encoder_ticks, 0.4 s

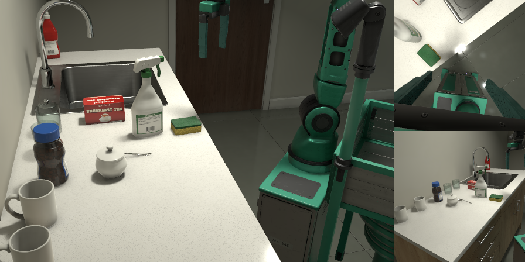R joints -26 -8 -5 101 15 86 7, 629 56 255, 0 0 -100, 0 -100 0, 128. Camera -38 1311 701, 44 -76 -48, -86 -51 3
1749,1958,1996,3197,2213,3027,2131,128

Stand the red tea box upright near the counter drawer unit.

1719,1980,1970,3186,2187,3016,2133,88
